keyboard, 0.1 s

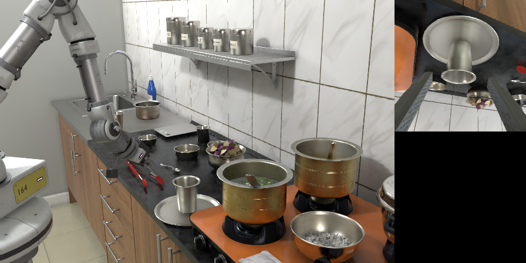R -136 490 1159, 46 74 49, -72 0 69, 80. Camera 599, -1 29 96, 100 3 0

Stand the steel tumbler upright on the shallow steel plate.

esc
